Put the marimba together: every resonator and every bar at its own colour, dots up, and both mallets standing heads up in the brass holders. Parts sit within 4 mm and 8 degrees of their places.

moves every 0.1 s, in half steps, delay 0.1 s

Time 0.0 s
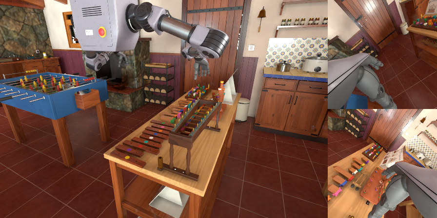C522 R558560536500600500547500588096t515488623i526605624m505606625r484606622l460602603e550506431 L403560673500600500453500412096t515512623i526395624m505394625r484394622l460398603e369544581

hold
Lm500502500
Lm500519499r501511501l500502501
Lm500544485r504542494l505524507
Li500501500m500556462r505563467l511553495
Lm500543456r504552447l512561467
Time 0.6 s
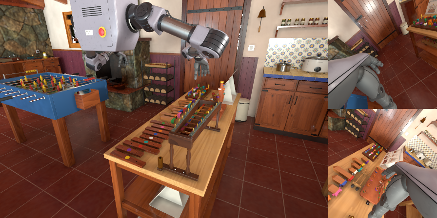C522 R558560536500600500547500588096t515488623i526605624m505606625r484606622l460602603e550506431 L403560673500600500453500412076t515512623i526396625m505446601r488448604l469437607e369544581

Lm500519468r501524456l508540453
Lm500505486r500505478l502512464
Lm500501494r500501493l499499484
Lm500500495r500500495l500499494
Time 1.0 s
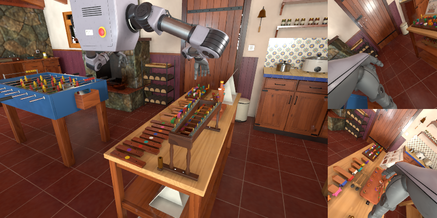C522 R558560536500600500547500588096t515488623i526605624m505606625r484606622l460602603e550506431 L403560673500600500453500412071t515512623i526396624m505457578r489461570l473462563e369544581

R500496500 L500496500
R500482500e500482500 L500482500e500482500
R500466500e497468500 L500466500r500500499e500464500
R500452500e503450500 L500452500e500454500
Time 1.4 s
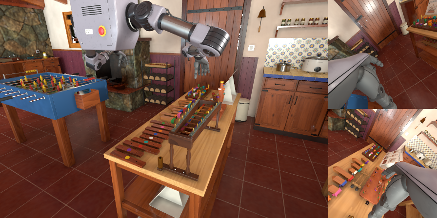C522 R558556536500600500547500588096t515488623i526605624m505606625r484606622l460602603e550502432 L403556673500600500453500412071t515512623i526396624m505456574r489460566l473462560e369541582

R501446499e506444503 L500446500e500452503
R501446499e504448504 L500446500e500452503
R499452499e501454501 L500452500e501454501
R500454497e500456500 L500456500e500456500
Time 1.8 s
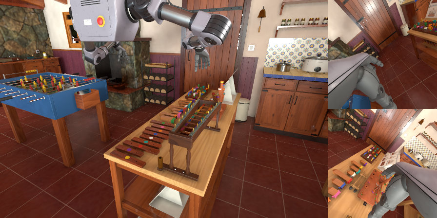C522 R558545536500600499547500588096t515488623i526605624m505606625r484606622l460602603e551491432 L403545673500600500453500412071t515512623i526396624m505456574r489460566l473462560e369530582

R500454497e500456500 L500456500e500454500
R501460499e497458497 L500462500e500456497
R500478497e493478495 L500478500e500470497
hold
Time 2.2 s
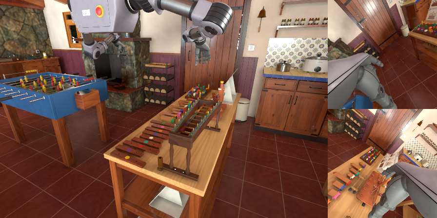C522 R558537536500600500547500588096t515488623i526605624m505606625r484606622l460602603e550483431 L403537673500600500453500412071t515512623i526396624m505456574r489460566l473462560e369521581

hold
hold
hold
hold
R492506500503498500500 L493500495500496500500t500497501i499507501
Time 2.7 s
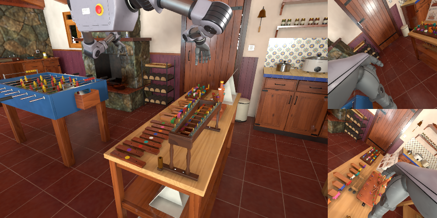C522 R558538536500600500547500588096t515488623i526605624m505606625r484606622l460602603e550484431 L403538673500600500453500412071t515512623i526396624m505456574r489460566l473462560e369521581

R482514501507494502500 L485502487500490503500t500494501i499511501
R462528500514488503500 L470512473498480504500t500491501i499513501
R446540500521484502500 L461520463498472504500t500489500i499511500
R431546498527484500500 L451526455500466506500t500489500i499511500
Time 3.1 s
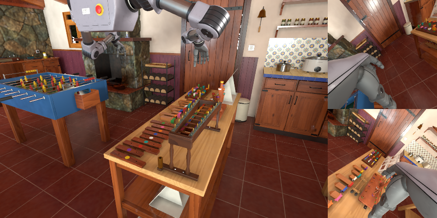C522 R552542536499600507541494591096t515488623i526605624m505606625r484606622l460602603e540495427 L399539669498600499463499407058t515505624i525408626m505456574r489460566l473462560e364524576

R425542498531486496500 L448528452498464507500t500489500i499511500
R431532496533492489500 L450530451498464507500t500489500i499511500
R434528493533498483500 L448532452498462507500t500489500i499510500
R443520488528504480500 L447532454498462507500t500489500i500505500
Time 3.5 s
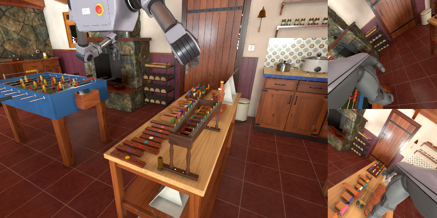C522 R536550536505594533532468589096t515488623i526605624m505606625r484606622l460602603e504518421 L386546658494600498492497400035t515490624i523423626m505456574r489460566l473462560e356528566

R454510482522510477500 L452532457497464506500t500498500i500503500
R468504483515512478500 L461528463497470506500t500490499i499512498m500500498r500500498l500500498
R477502486508510482500 L467520470497476506500t500502500i500501500m500501500r500499500l500500499
R488500490505508487500 L478514479498484504500t500498500i500499500m500500501r500500501
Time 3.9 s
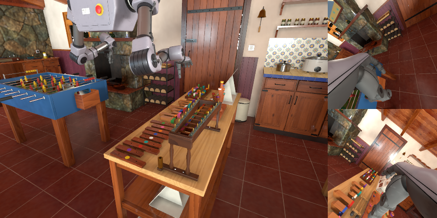C522 R529551534521588542532453582096t515488623i526605624m505606625r484606622l460602603e470523423 L378551650491599495514496401024t515482624i522431625m505456573r489460565l473462559e352530558

R493500493502506493500 L488510487500490503500t500498500i500498500m500500501r500500501l500500501
L495504494t500497500i500498500
hold
R500500500 L500500500
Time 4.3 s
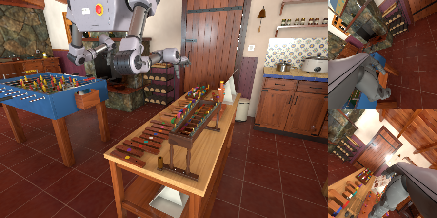C522 R528551532526587542532451581096t515488623i526605624m505606625r484606622l460602603e464523425 L375553648490599494520496402023t515481624i523428625m505457574r489460566l473462559e351530557

hold
hold
B500500497
B500500491
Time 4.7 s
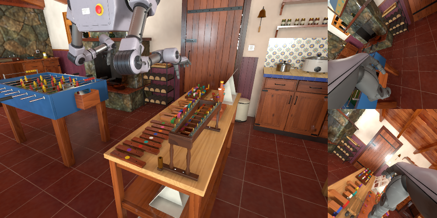C522 R528551532526587542533451581096t515488623i526605624m505606625r484606622l460602603e464523425 L376553648490599494520496402024t515480624i523427625m505456574r489460566l473462560e351530557

B500499483
B499499477
B499499471
B499499464
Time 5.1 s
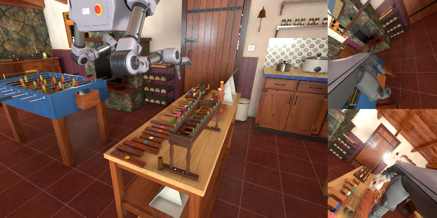C522 R530551525529587541538451578096t515488623i526605624m505606625r484606622l460602603e460523422 L386553650490599495513496401024t515480624i523427625m505456574r489460566l473462560e356530561

B499498458
B499498451
B499498446
B499498441
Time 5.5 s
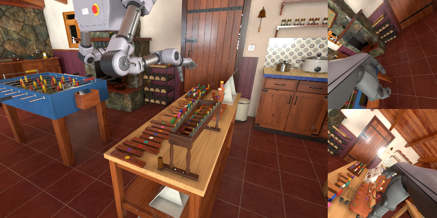C522 R535551507535587536550451571096t515488623i526605624m505606625r484606622l460602603e450523417 L413553654489599496497496400024t515480624i523427625m505456574r489460566l473462560e367530570

B499498437
B498498431
B498498429
B498497424
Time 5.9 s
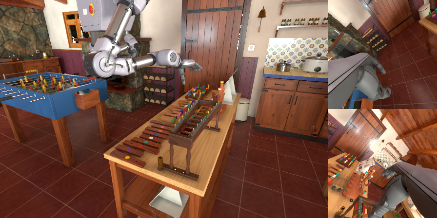C522 R536551487541587529562451561096t515488623i526605624m505606625r484606622l460602603e435523413 L442553653488599499480496402024t515480624i523427625m505456574r489460566l473462560e384530579

B499497422
B499497419
B498497416
B498497414
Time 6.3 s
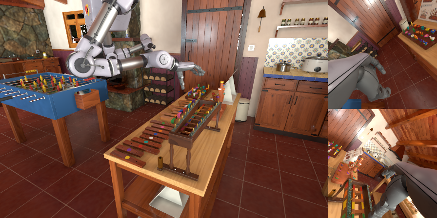C522 R532551460546587518575451545096t515488623i526605624m505606625r484606622l460602603e416523412 L481553644488599501457496410024t515480624i523427625m505456574r489460566l473462560e407530586

R500500500 B498497415
B498497413
B498497413
B498497415
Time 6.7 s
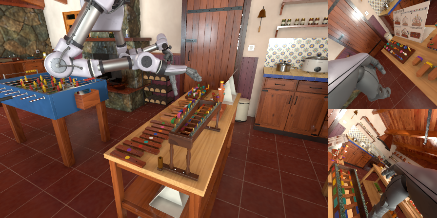C522 R519551430550587504584451521096t515488623i526605624m505606625r484606622l460602603e397523417 L523553621489599505433496426024t515480624i523427625m505456574r489460566l473462560e432530587

B498497417
B498497418
B498497421
B498498424
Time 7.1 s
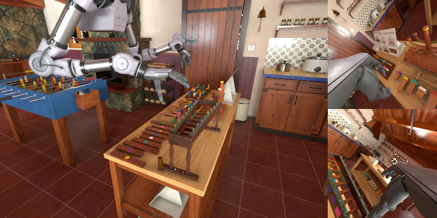C522 R505551410550587494587451503096t515488623i526605624m505606625r484606622l460602603e380523425 L548553596490599507419496442024t515480624i523427625m505456574r489460566l473462560e455530582

B498498424
B498498429
B499497433
B499498440
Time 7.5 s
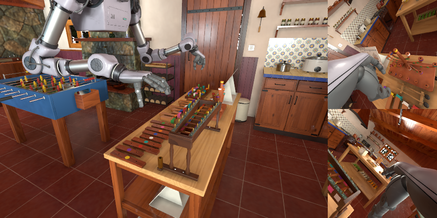C522 R486551395547587483586451485096t515488623i526605624m505606625r484606622l460602603e367523435 L568553567492599509408496460024t515480624i523427625m505456574r489460566l473462560e474530573

B499498443
B499498450
B499498454
B499499460
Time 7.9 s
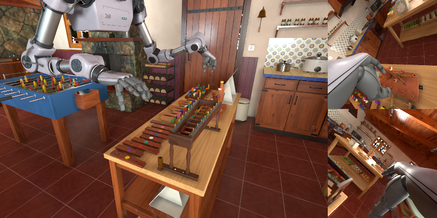C522 R470551386544587476582451471096t515488623i526605624m505606625r484606622l460602603e360523445 L579553543493599510403496475024t515480624i523427625m505456574r489460566l473462560e486530563

B499499467
B500499474
B500499481
B500500487
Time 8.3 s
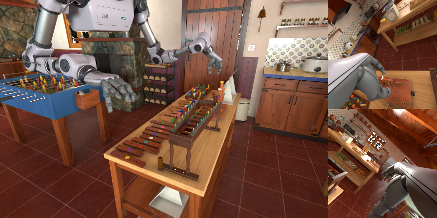C522 R461551382541587472579451464096t515488623i526605624m505606625r484606622l460602603e356523450 L583553530494599510401496484024t515480624i523427625m505456574r489460566l473462560e492530558

B499500493
hold
hold
hold
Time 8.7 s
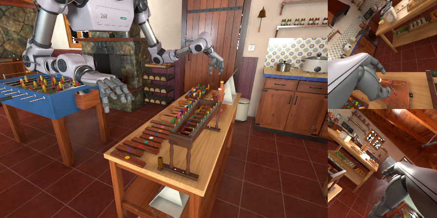C522 R460551382541587472579451464096t515488623i526605624m505606625r484606622l460602603e356523451 L583553529495599510401496485024t515480624i523427625m505456574r489460566l473462560e493530558

L494502508500496500500
L484506521501490501500
L472522534503482500500
L463540545506474500500
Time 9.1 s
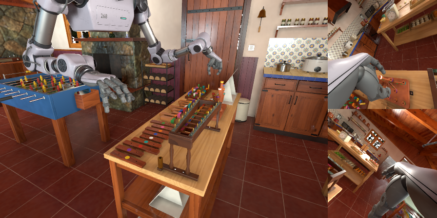C522 R460551382541587472579451464096t515488623i526605624m505606625r484606622l460602603e356523451 L579556534493599511403496475024t515480624i523427625m505456574r489460566l473462560e490530561

L457560553506468500500
L454570556506464500500
L454576556507464502500
L455578557506464503500
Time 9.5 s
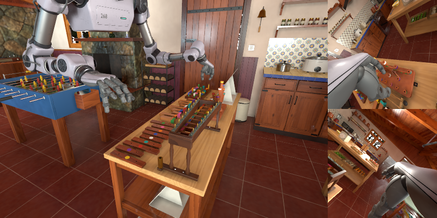C522 R460551382541587472579451464096t515488623i526605624m505606625r484606622l460602603e356523451 L570569545490599513411497454024t515480624i523427625m505456574r489460566l473462560e480531565

L456580556506464500500
L455582557506464500500
L454582553507464502500
L455578555507464502500
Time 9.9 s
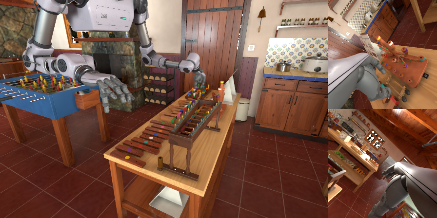C522 R460551382541587472579451464096t515488623i526605624m505606625r484606622l460602603e356523451 L560586557485598514427499432024t515480624i523427625m505456574r489460566l473462560e473532566

L457578553507464502500
L456580556507464502500
L455580555506464500500
L455580555506464500500
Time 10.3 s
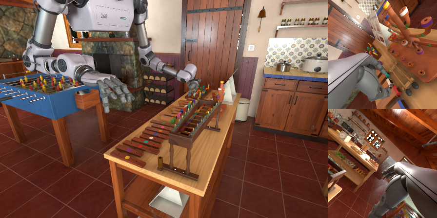C522 R460551382541587472579451464096t515488623i526605624m505606625r484606622l460602603e356523451 L550604569481597513448501414024t515480624i523427625m505456574r489460566l473462560e471533563

L461576549506468500500
L467574541504472502500
L479564525503484500500
L490550512503492500500
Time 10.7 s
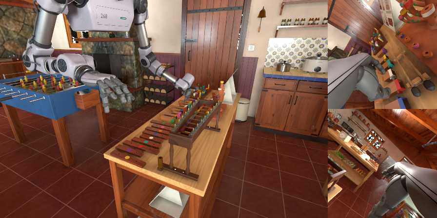C522 R460551382541587472579451464096t515488623i526605624m505606625r484606622l460602603e356523451 L543621578478597512466504406024t515480624i523427625m505456574r489460566l473462560e473535558

L497532503
L500518500
L501508501
hold
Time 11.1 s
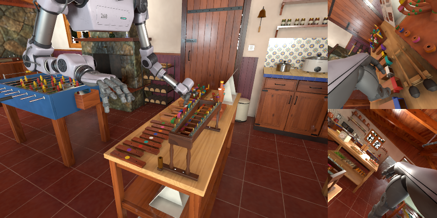C522 R460551382541587472579451464096t515488623i526605624m505606625r484606622l460602603e356523451 L543624578477597512467504406024t515480624i523427625m505456574r489460566l473462560e476536555

hold
hold
hold
L500510500
L501520499
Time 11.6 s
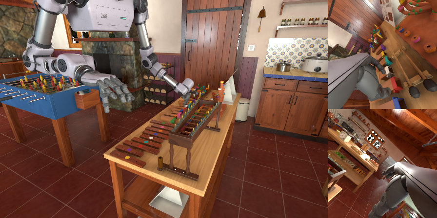C522 R460551382541587472579451464096t515488623i526605624m505606625r484606622l460602603e356523451 L543625578477597512467504406024t515480624i523427625m505456574r489460566l473462560e476536554

L503532497
L503538497
L501538499
L500534500
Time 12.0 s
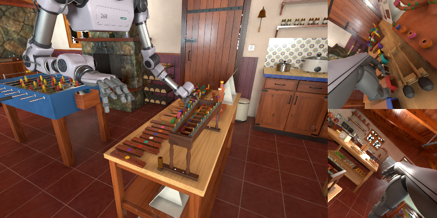C522 R460551382541587472579451464096t515488623i526605624m505606625r484606622l460602603e356523451 L544634578477597512467504406024t515480624i523427625m505456574r489460566l473462560e481537548

L500524500
L501518499
hold
hold
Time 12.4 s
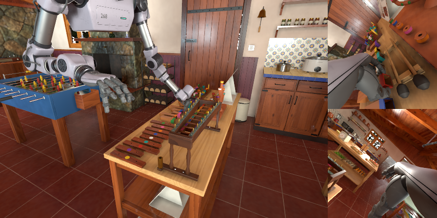C522 R460551382541587472579451464096t515488623i526605624m505606625r484606622l460602603e356523451 L544637577477597512467504406024t515480624i523427625m505456574r489460566l473462560e485537544

L499500501
Lt500499500i500501500
Lt500496500i500504500
hold
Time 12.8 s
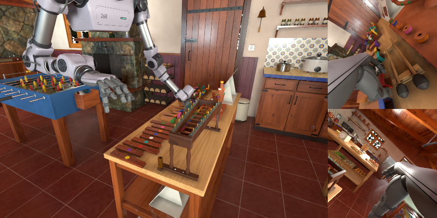C522 R460551382541587472579451464096t515488623i526605624m505606625r484606622l460602603e356523451 L544637578477597512467504406021t515479624i523429625m505456574r489460566l473462560e485537544

Lt500496500i500504500
Lt500496500i500504500
Lt500501500i500499500
Lt500497499i500503499m500500499r500500499l500500499
Lt500495499i499505499m500500497r500500497l500500497
L500498500
L500492500m500500497r500500497
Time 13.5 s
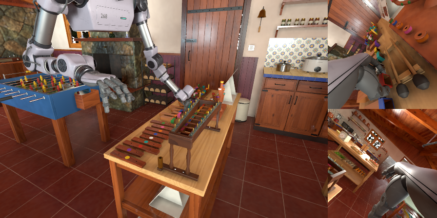C522 R460551382541587472579451464096t515488623i526605624m505606625r484606622l460602603e356523451 L544637578477597512467504406017t515476624i522431625m505456572r489460564l473462557e485537545

L500482500t501495499i500505499m500500497r500500497l500500498
L500466500t501494499i500506499m500500497l500500498
L500450500m500500497r500500497l500500498
L501434501
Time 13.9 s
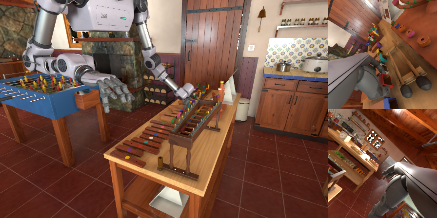C522 R460551382541587472579451464096t515488623i526605624m505606625r484606622l460602603e356523451 L544630577478597512467504406017t515476624i522432626m505456568r489460561l473462555e479537550

L501422501m500500497r500499498l500499499
L500418500
L500422500
L500430500
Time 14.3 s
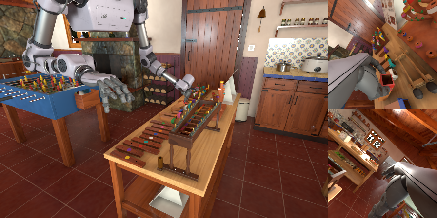C522 R460551382541587472579451464096t515488623i526605624m505606625r484606622l460602603e356523451 L544611578478597512467505406017t515476624i522432626m505456566r488459559l473462554e472534562

L500440500
L500450500
L500462500
L501474501
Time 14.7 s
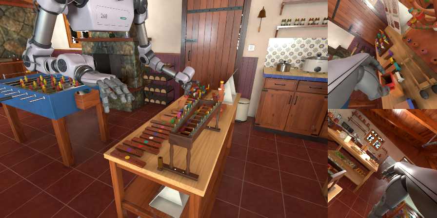C522 R460551382541587472579451464096t515488623i526605624m505606625r484606622l460602603e356523451 L544601577478597512467504406017t515476624i522432626m505456566r488459559l473462554e470530569

L501486501
L500494500
hold
L500500500
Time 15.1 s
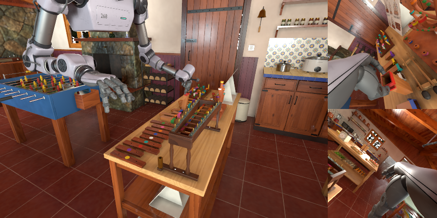C522 R460551382541587472579451464096t515488623i526605624m505606625r484606622l460602603e356523451 L544600578477597512467504406017t515476624i522432626m505456566r488459559l473462554e470530570

hold
L500498500
L500486497500502500500t501494499i499506498m500499500r500499499l500499499
L502472493500504500500t501493499i499507498m500499499
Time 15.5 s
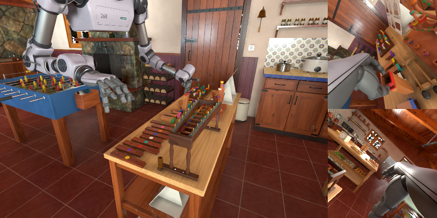C522 R460551382541587472579451464096t515488623i526605624m505606625r484606622l460602603e356523451 L544599577478597512466504406016t515475624i522433625m505456566r488459558l473461554e470529571

L507456478499514499500l500499498
L513444461499524499500
L517440447497532500500
L518442440497536500500
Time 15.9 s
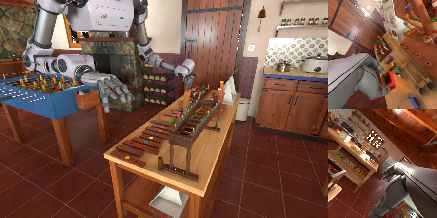C522 R460551382541587472579451464096t515488623i526605624m505606625r484606622l460602603e356523451 L546588570481597515452504412016t515475624i522433625m505455565r488458558l472460552e469528573

L518444437497538500500
L518446440499538499500
L520442439499538499500
L520442439496538498500
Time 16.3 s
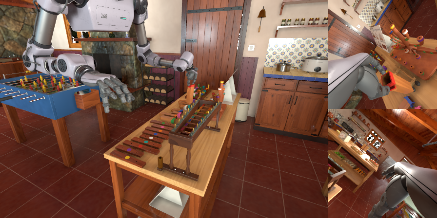C522 R460551382541587472579451464096t515488623i526605624m505606625r484606622l460602603e356523451 L550575557486597519429503430017t515476624i522432625m505455565r488458558l472460552e467530570

L520444439496538498500
L518444440499538499500
L518444437499538499500
L517444438496538498500
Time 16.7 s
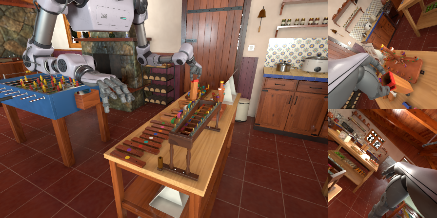C522 R460551382541587472579451464096t515488623i526605624m505606625r484606622l460602603e356523451 L554563543493598520412503452017t515476624i522432625m505455565r488458558l472460552e468533564

L518444440496538498500
L520444439497538500500
L521446437497538500500
L520450439496538498500
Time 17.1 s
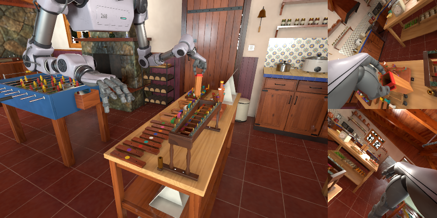C522 R460551382541587472579451464096t515488623i526605624m505606625r484606622l460602603e356523451 L559551530499598519402503479017t515476624i522432625m505455565r488458558l472460552e472536556

L520454436497540497500
L520460433497538497500
L522468429497538500500
L522478429497538500500
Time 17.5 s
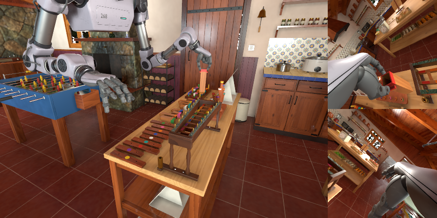C522 R460551382541587472579451464096t515488623i526605624m505606625r484606622l460602603e356523451 L563542516505598517400504508017t515476624i522432625m505455565r488458558l472460552e477539543

L522494429496536498500
L521508434497532497500
L515522451499524499500
L508532471499514499500
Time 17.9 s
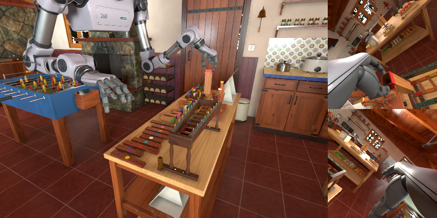C522 R460551382541587472579451464096t515488623i526605624m505606625r484606622l460602603e356523451 L568543502510599514405505531017t515476624i522432625m505455565r488458558l472460552e478540532

L503528489
L500514497
hold
L500502500
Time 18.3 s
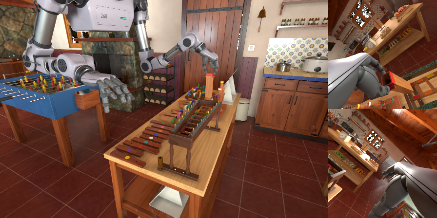C522 R460551382541587472579451464096t515488623i526605624m505606625r484606622l460602603e356523451 L568547500511599513406506533017t515476624i522432625m505455565r488458558l472460552e476540531

hold
hold
hold
L500510500500500503500
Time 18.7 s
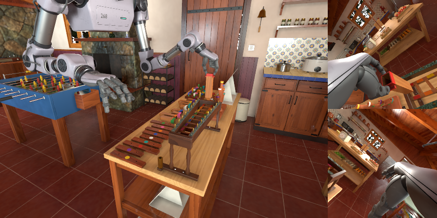C522 R460551382541587472579451464096t515488623i526605624m505606625r484606622l460602603e356523451 L568547500511599513406506533017t515476624i522432625m505455565r488458558l472460552e476540531

L501522499500498503500
L501538499
L500546497500498503500
L501554499
